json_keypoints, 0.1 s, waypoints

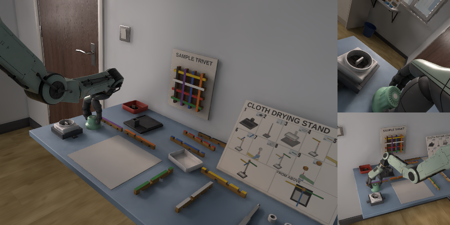R 649 242 843, 0 0 -100, 2 100 0, 51, tips 20 21 149, 30 90 150, 8 90 150, -13 48 80. Base. Camera -64 -728 1421, 74 54 -40, 62 -78 9
{"arm": {"points": [648.6, 242.5, 963.5, 648.0, 207.0, 843.5, 649.5, 277.7, 843.4], "thumb": [19.6, 20.6, 149.0], "index": [30.5, 90.4, 150.2], "middle": [8.0, 90.4, 150.2], "ring": [-13.3, 48.3, 79.6]}, "base": [0.0, 0.0, 0.000]}

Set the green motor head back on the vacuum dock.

{"arm": {"points": [648.1, 242.4, 963.4, 647.4, 208.5, 843.5, 649.2, 275.9, 843.4], "thumb": [19.6, 20.7, 148.0], "index": [30.5, 88.0, 150.2], "middle": [8.0, 88.1, 150.1], "ring": [-13.3, 48.6, 79.1]}, "base": [-0.7, 0.0, 0.000]}
